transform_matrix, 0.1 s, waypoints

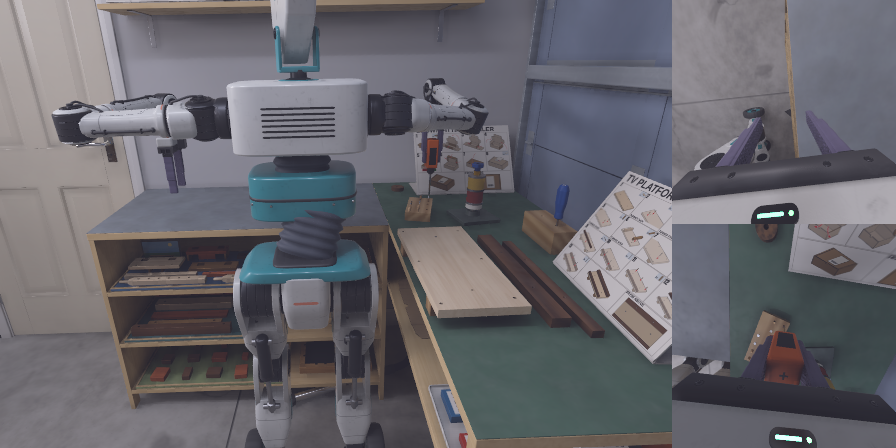R 503 -467 191, -3 0 -100, -1 -100 0, 42. L 302 420 173, 0 0 -100, 100 3 0, 81. Base. Camera -1040 -46 542, 93 -3 -36, -4 -100 -2
right matrix: 1.000 -0.014 -0.025 0.503 -0.014 -1.000 -0.001 -0.467 -0.025 0.002 -1.000 0.191; gripper: 0.042
left matrix: -0.028 1.000 -0.004 0.302 1.000 0.028 -0.001 0.420 -0.001 -0.004 -1.000 0.173; gripper: 0.081
base: 0.000 0.000 0.000

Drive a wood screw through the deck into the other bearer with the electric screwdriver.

right matrix: 1.000 -0.013 -0.016 0.502 -0.013 -1.000 -0.002 -0.467 -0.016 0.003 -1.000 0.210; gripper: 0.032
left matrix: -0.025 1.000 -0.008 0.303 1.000 0.026 0.002 0.421 0.002 -0.008 -1.000 0.173
